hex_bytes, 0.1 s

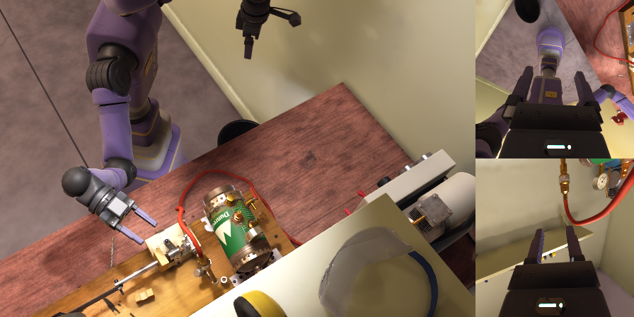R -142 990 362, 82 22 -52, 54 -4 84, 36. L 86 941 850, 0 100 0, -22 0 -97, 68. Camera 1281, 5 88 48, 100 -5 0

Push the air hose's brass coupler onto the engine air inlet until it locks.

done
